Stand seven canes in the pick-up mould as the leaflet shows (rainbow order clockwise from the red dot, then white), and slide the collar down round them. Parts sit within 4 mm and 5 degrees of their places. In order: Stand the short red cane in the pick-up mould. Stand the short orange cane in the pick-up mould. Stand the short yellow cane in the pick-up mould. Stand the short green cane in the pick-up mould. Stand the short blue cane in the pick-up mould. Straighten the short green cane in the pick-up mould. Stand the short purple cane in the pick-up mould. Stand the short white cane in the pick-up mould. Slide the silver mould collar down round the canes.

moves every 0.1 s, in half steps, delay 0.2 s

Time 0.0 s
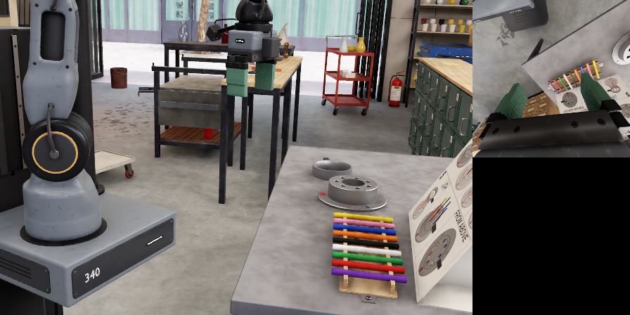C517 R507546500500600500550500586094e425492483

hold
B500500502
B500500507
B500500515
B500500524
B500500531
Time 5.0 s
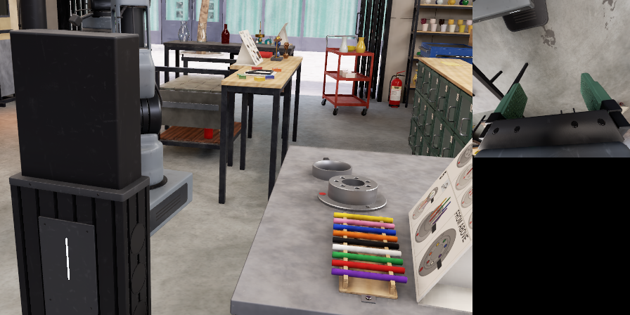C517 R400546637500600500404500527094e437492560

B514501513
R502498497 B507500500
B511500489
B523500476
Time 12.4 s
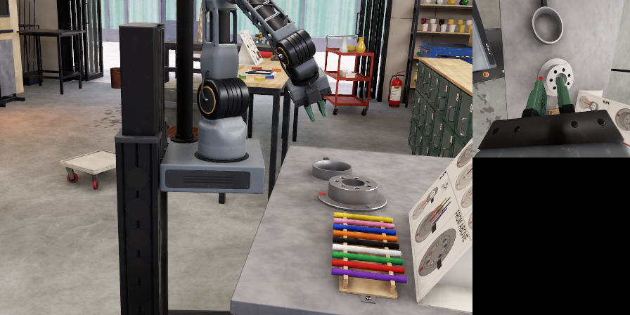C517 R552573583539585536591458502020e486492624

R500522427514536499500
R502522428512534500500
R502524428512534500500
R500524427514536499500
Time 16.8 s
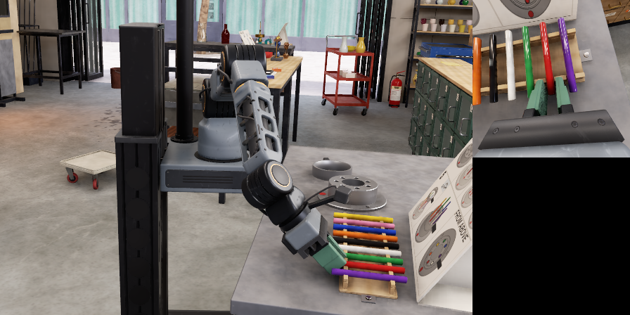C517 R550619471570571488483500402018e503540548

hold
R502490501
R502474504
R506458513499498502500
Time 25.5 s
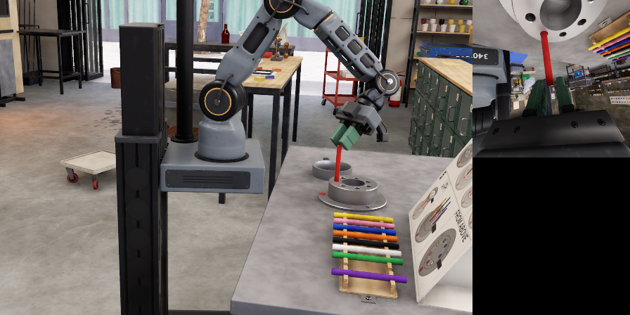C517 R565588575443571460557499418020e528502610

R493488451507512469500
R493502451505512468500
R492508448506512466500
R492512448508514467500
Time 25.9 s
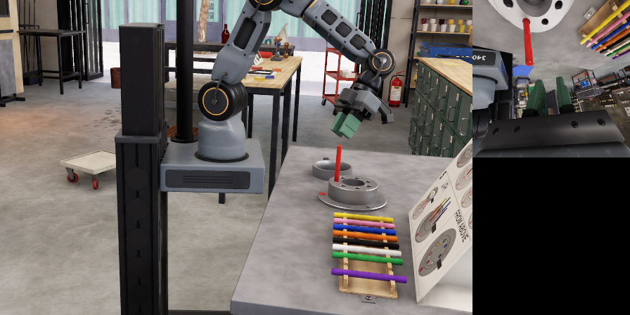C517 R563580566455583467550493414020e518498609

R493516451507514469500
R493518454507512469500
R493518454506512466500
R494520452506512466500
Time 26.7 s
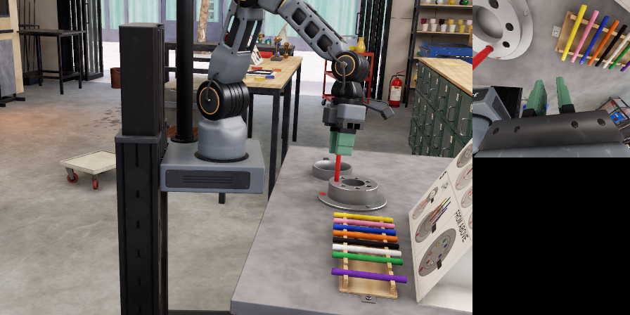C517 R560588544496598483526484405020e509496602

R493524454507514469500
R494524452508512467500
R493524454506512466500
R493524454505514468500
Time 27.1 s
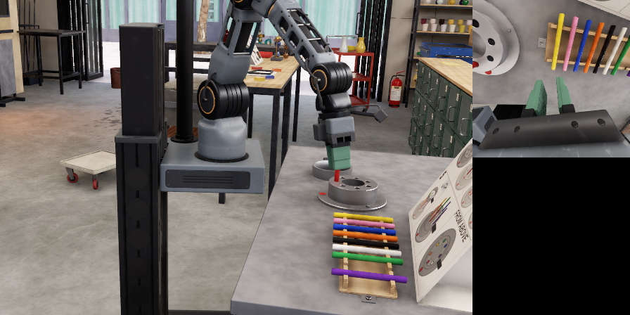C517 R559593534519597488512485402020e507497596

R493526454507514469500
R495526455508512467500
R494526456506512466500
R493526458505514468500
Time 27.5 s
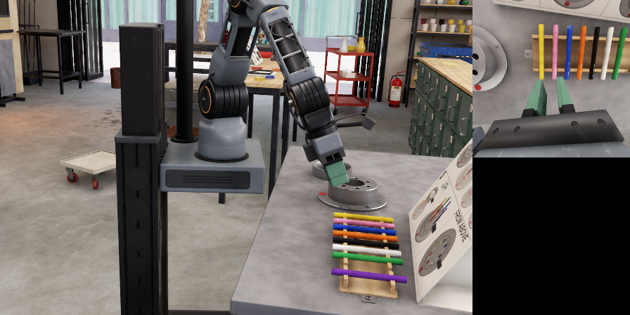C517 R558598523541591490500489401020e507501587

R494528456507514469500
R494530452506512471500
R492532455505508477500
R492534463504506486500
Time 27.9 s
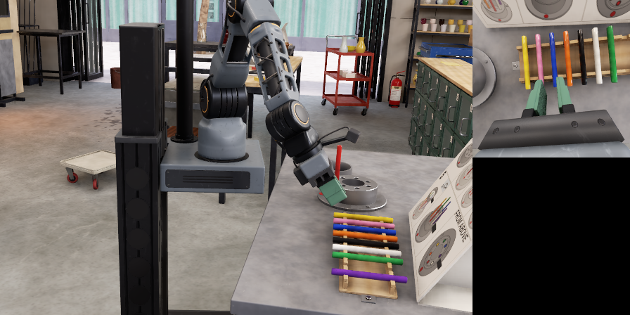C517 R556604514561578489488496401020e505507576

R493530472
R497514486499500497500
hold
hold
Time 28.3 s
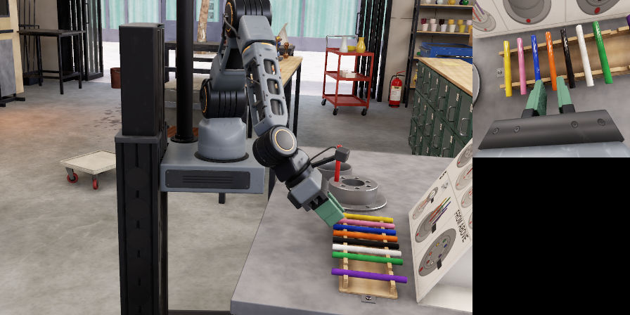C517 R555611505569571488483500401020e505514567

hold
R504512500500502500500
R510522499
R510528499
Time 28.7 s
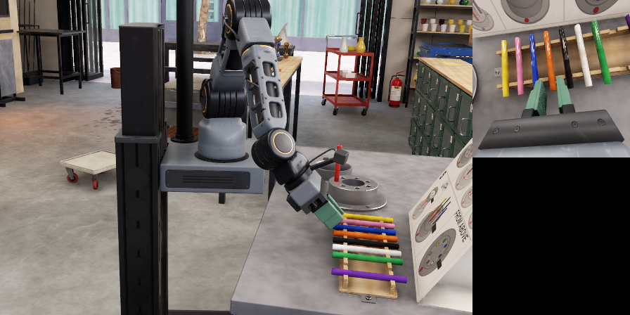C517 R555611505570571488483500401020e505515566

R506526499
R502522501
R500516500
R500508500
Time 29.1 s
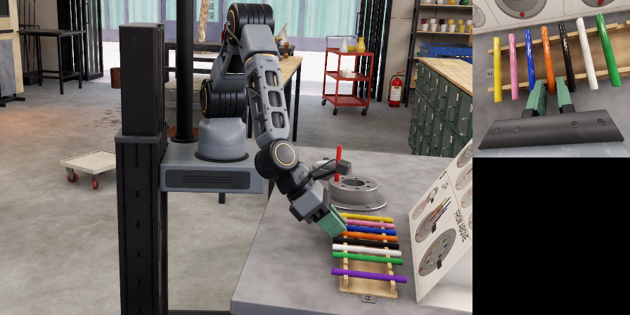C517 R556617504570571488483500402020e506518563

hold
hold
R500500500500500500479
hold
hold
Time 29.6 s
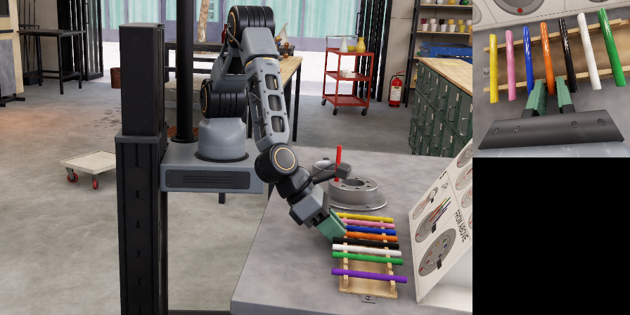C517 R556619504570570488482500402020e507519562

hold
hold
hold
R500498500
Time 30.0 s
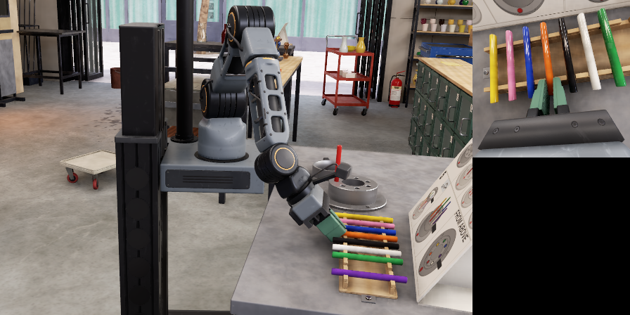C517 R556619504570570488482500402010e507519562

R503484499
R507464497499500502500
R513446498499498506500
R518434502497496512500
R519434511495492523500
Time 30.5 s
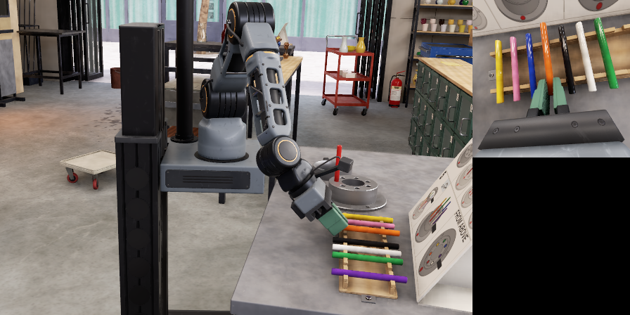C517 R557614504569571487483499402010e507517564

R520438521496488530500
R521446531495488532500
R519452538494488534500
R518456544494488534500
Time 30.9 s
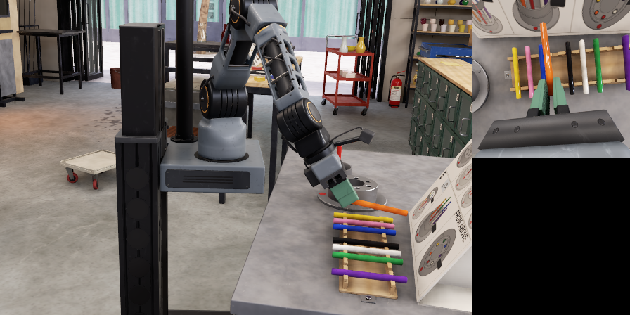C517 R561600507555583489490494401010e508509574

R517460548494488534500
R517466553495488535500
R516468554495488535500
R513472555494488534500
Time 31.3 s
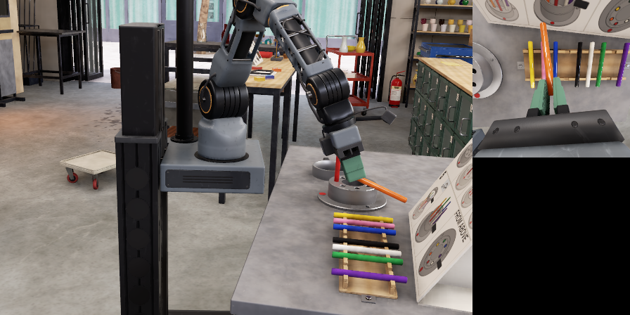C517 R565591518533594489501488401010e510503584

R512474557494488534500
R513478559494488534500
R513480559494488534500
R512482561496488533500
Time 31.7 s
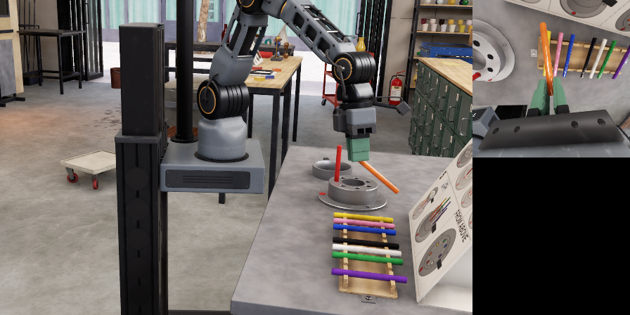C517 R568585530509599486514485402010e512500593

R512482561496488533500
R511484563495488535500
R508486564494488534500
R508490564494488534500
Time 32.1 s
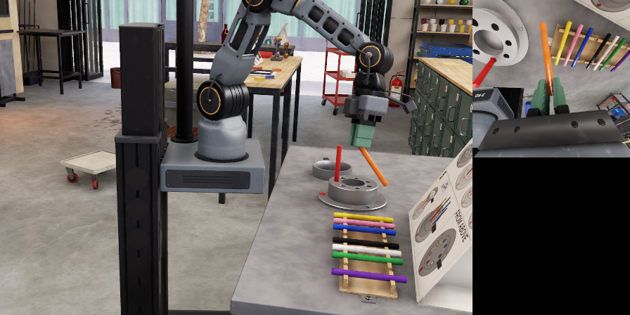C517 R571581544485597482526486405010e516499599

R506492562495490535500
R507494565495490535500
R504496566495488535500
R502498565494488534500
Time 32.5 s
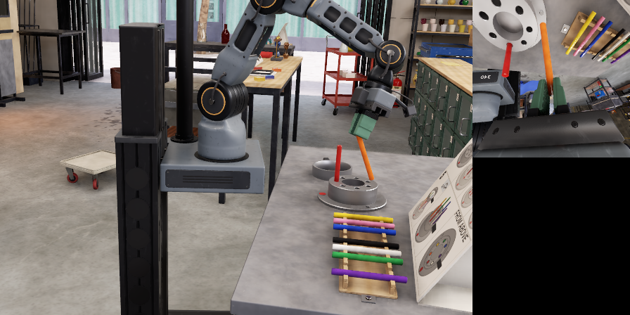C517 R572578558463589475538490408010e521500603

R501502564495488532500
R497508566497490528500
R493514566497494524500
R489518552498496515500
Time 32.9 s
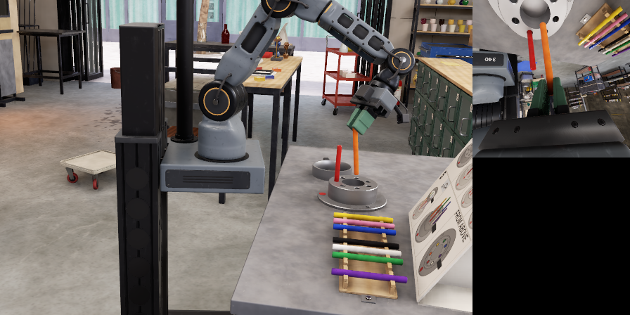C517 R573578572445577467548497412010e527502608

R488520535
R491514518
hold
R499500502500500500500
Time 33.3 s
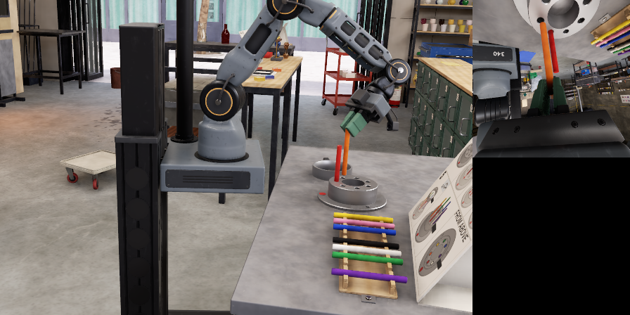C517 R571582582439571464550500414010e530503612

hold
hold
R500502500
R500506500
R500508500
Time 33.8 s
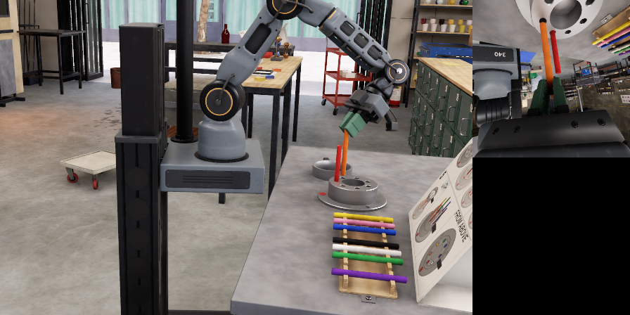C517 R570582583439571464550500414010e530503613

R500510500
R500510500
R500510500
R500510500
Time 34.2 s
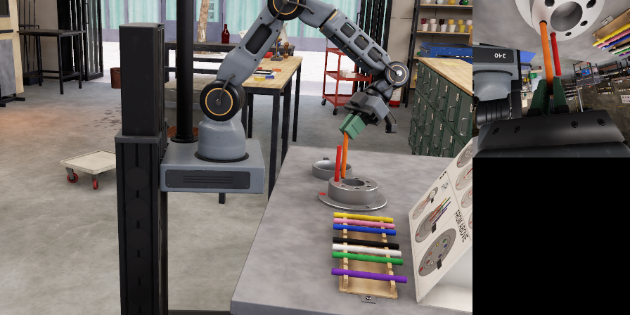C517 R570584583439571464550500414010e531504612

R500510500
R500510500
R500510500
R500510500
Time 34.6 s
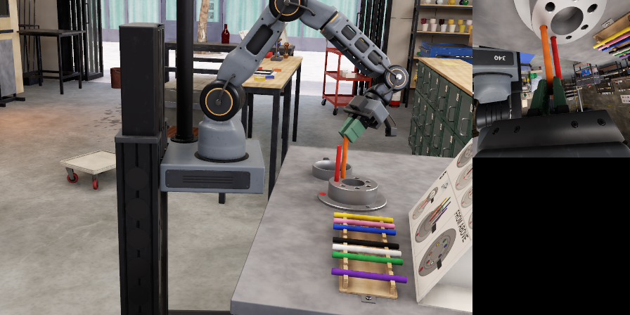C517 R570586582439571464550500414010e532504612

R500510500
R500510500
R500510500
R500510500
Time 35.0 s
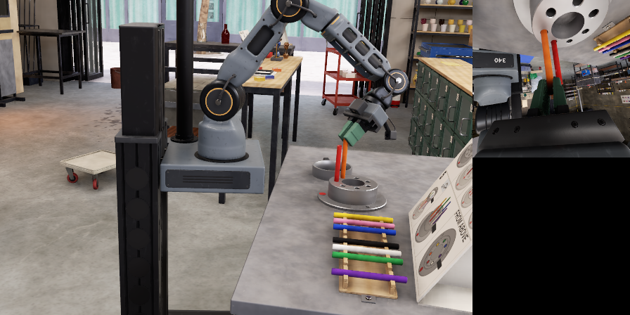C517 R570588582439571464550500414010e533505612

R500510500
R500510500
R500510500
R500510500
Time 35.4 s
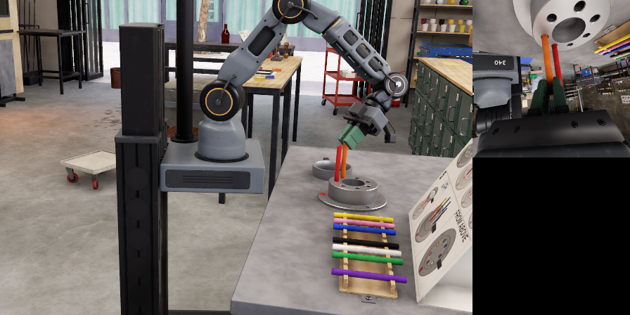C517 R570591582439571464550500414010e534506612

R500510500
hold
hold
R500500500
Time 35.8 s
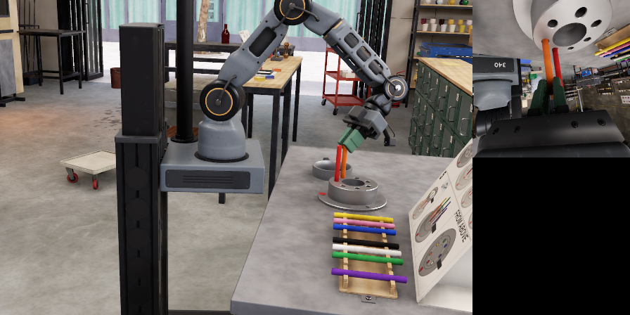C517 R570593582439571464550500414010e535507612

hold
hold
hold
R500500500500500500510
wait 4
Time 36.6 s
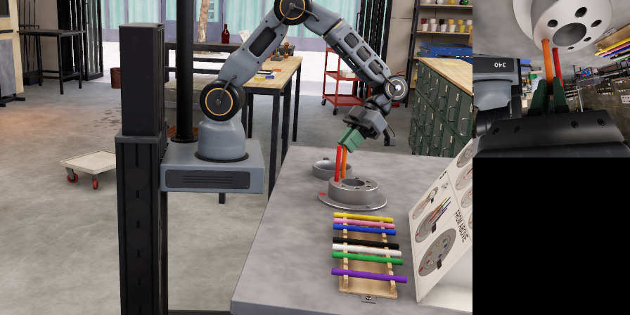C517 R570593582439571464550500414010e535507612

hold
R500492500
R500472500
R498456492500502496500
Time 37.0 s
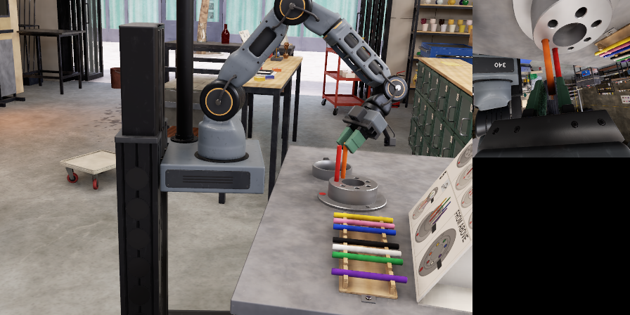C517 R570593582439571464550500414020e535507612

R493454477504506486500
R490462463506508475500
R489478456505510468500
R489492456506512466500
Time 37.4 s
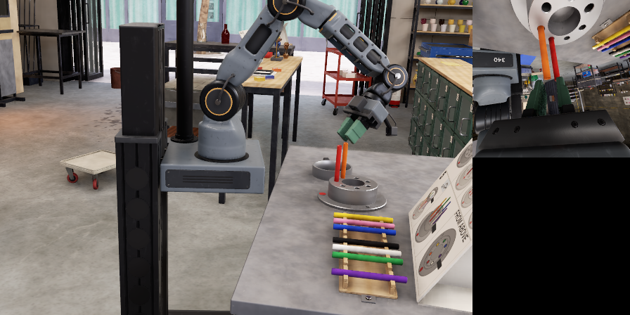C517 R570585580442574466548498413020e529503611

R489502456506512466500
R489506456506512464500
R491508457506512464500
R491510457506512466500
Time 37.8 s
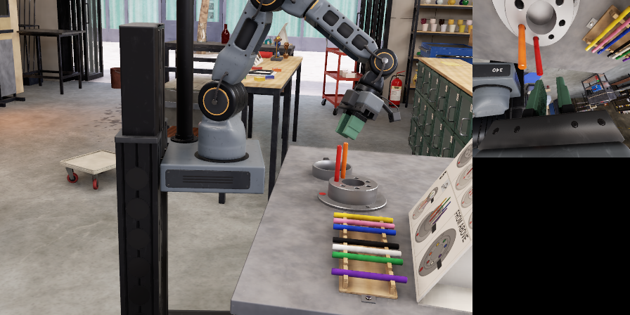C517 R567582571459588474539491409020e518498609

R491512457506512466500
R491512457505512465500
R491514457505512465500
R491516457506512466500
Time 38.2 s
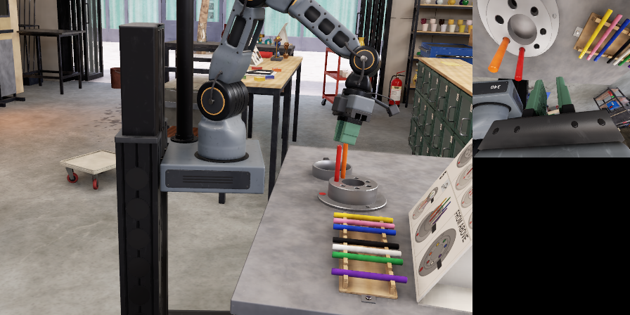C517 R565585561482597482528487405020e511496607

R491520457508512465500
R492520460506512464500
R492520463505512465500
R492522460506512466500
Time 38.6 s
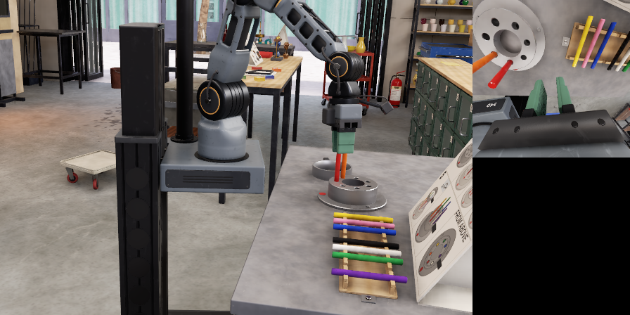C517 R563589552507599487515486402020e506495605

R492524460506512466500
R492526463505512465500
R491528464505512465500
R493528465506512466500
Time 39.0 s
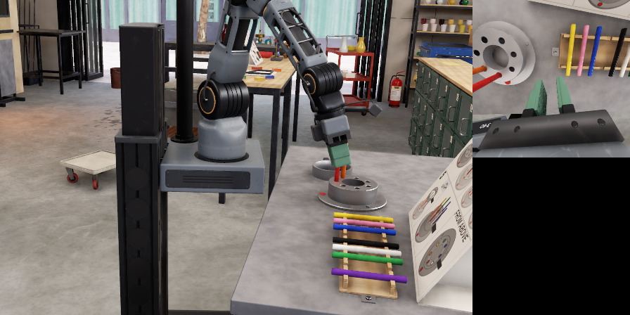C517 R562593543532594490503488401020e504495601

R494530468506512466500
R493534472506512466500
R495538474505512468500
R497540477505510473500
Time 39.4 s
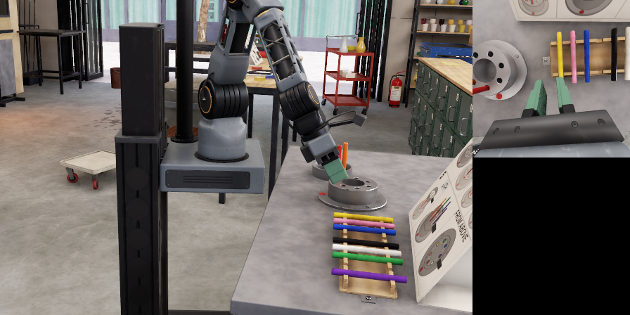C517 R560599536551585490492493401020e505498592

R498544485502506482500
R497538489501502491500
R499520494
R500504500
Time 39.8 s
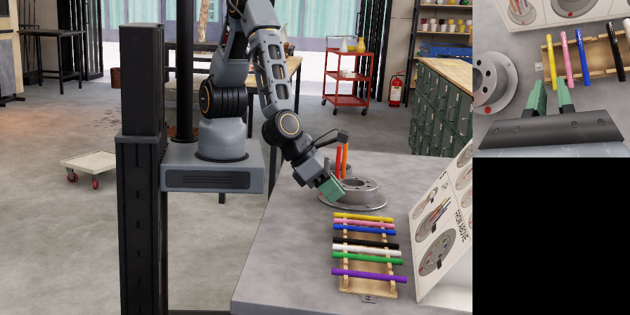C517 R559609530569572488483500401020e506504581

hold
hold
R506512499500502500500
R508522498
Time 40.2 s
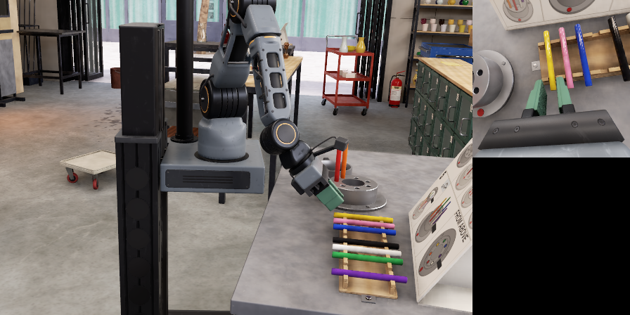C517 R559611530570571488483500401020e507506578

R508526498
R506526501
R503522502
R502516501
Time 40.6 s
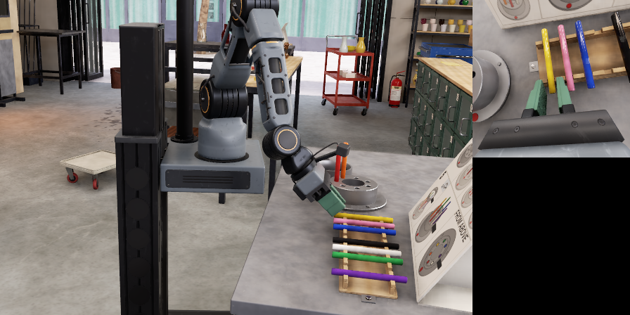C517 R560614529570571488482500402020e509508576

R500508500
hold
hold
R500500500500500500479
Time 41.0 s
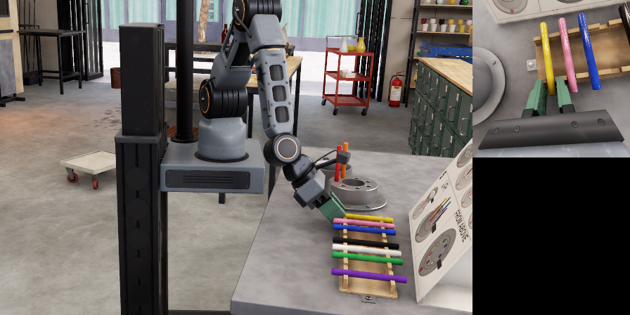C517 R561619529570571488482500402020e510510573

hold
hold
hold
hold
hold
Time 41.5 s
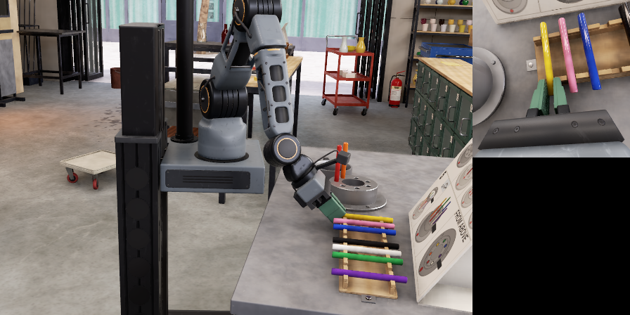C517 R561619529570571488482500402011e510510573

R500498500
R500484500
R500464500499500502500
R501446503498498508500
R501438506498494515500
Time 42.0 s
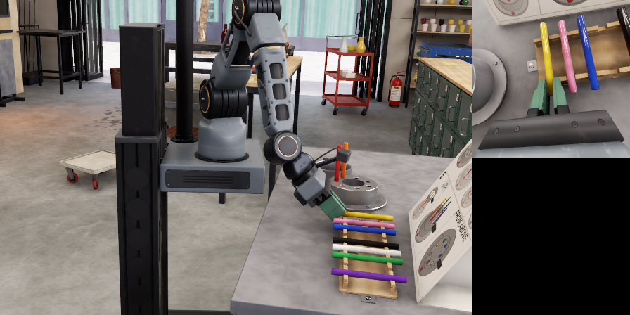C517 R561616529569571487482500402010e510509574

R502440508495492523500
R501446510494490529500
R503450511495488532500
R505452515495488532500
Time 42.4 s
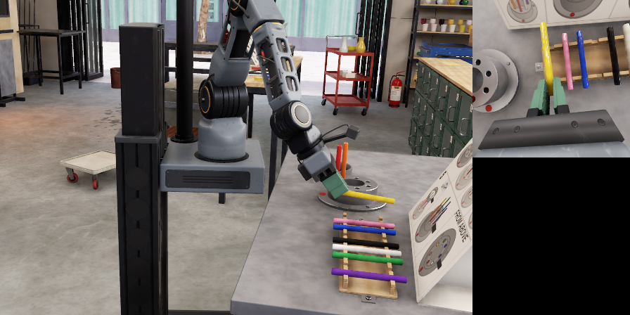C517 R561604531560580489487495401010e507502585

R506454520494488534500
R507454523494488534500
R509458527495488532500
R509462531495488532500
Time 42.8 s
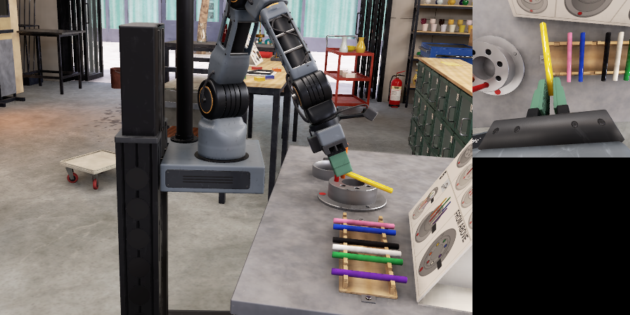C517 R562593535539592489499489401010e505497595

R511464535494488534500
R512468538495488535500
R514472539495488535500
R515476540494490534500
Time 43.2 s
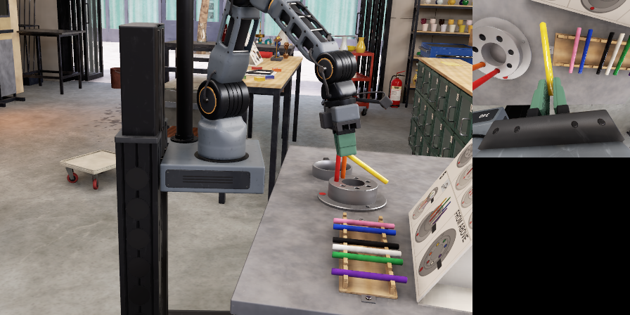C517 R564585542516598487511486402010e506495602

R516480543494490534500
R515484544494488534500
R516488547496488533500
R517490548495488532500
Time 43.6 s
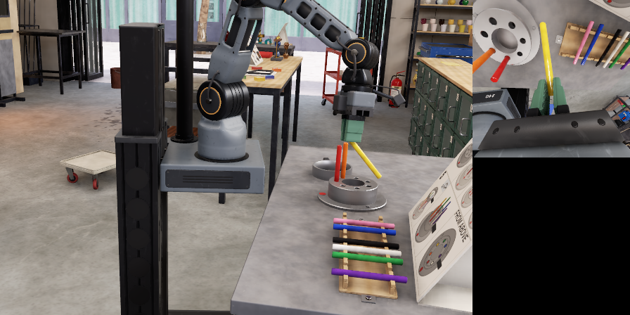C517 R567580551491598483523485404010e509496605

R518492546494488534500
R518494546494488534500
R518498546496488533500
R517502548496490533500
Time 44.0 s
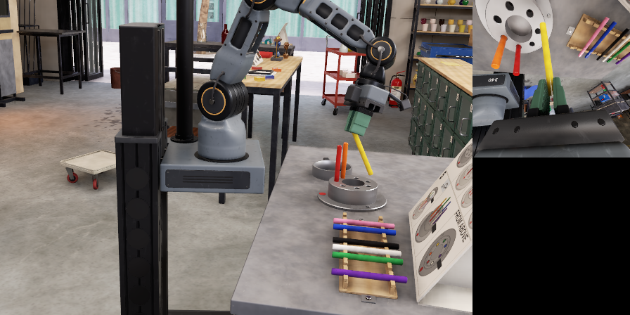C517 R571578562469592476535488407010e516497606

R517504548494490534500
R517506545495488532500
R518510546496490530500
R520514548496492526500
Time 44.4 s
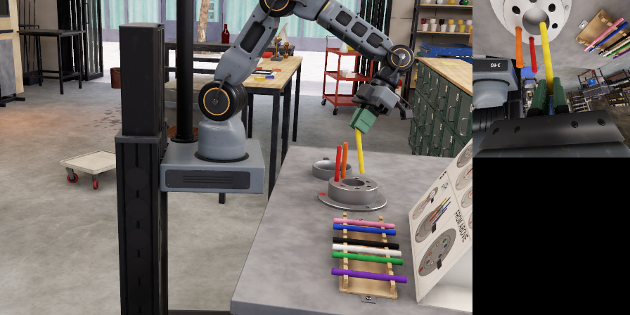C517 R575578572449580469545494411010e526502608

R519518542498494515500
R513520532499498506500
R507514516
hold
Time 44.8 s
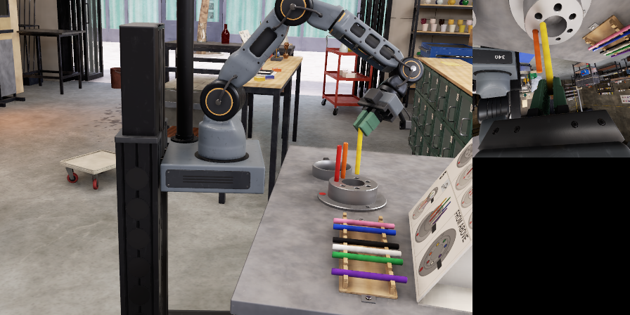C517 R579581582439571464550500414010e535507612

hold
hold
hold
hold
R498502499
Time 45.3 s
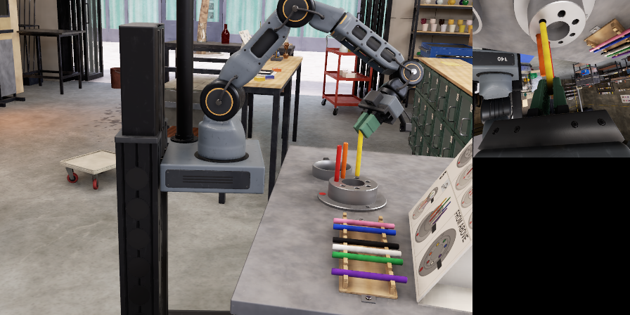C517 R580582583439571465550500413010e537508612

R498506499
R498508499
R500510500
R500510500
R500510500
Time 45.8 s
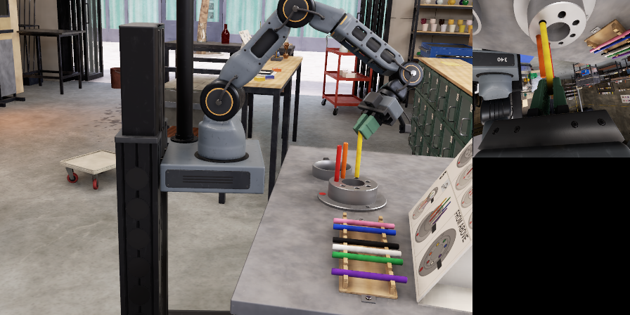C517 R579584583439571465550500413010e537508612

R500510500
R500510500
R500510500
R500510500
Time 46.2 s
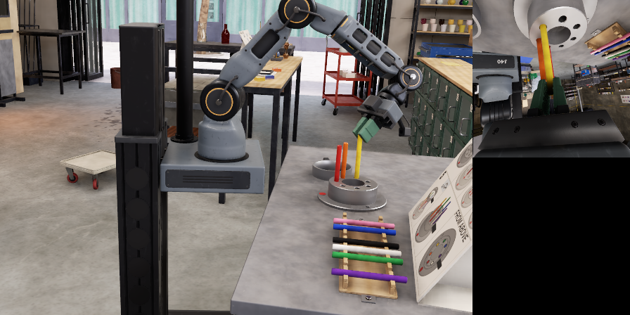C517 R579586583439571465550500413010e538509612

R500510500
R500510500
R500510500
R500510500
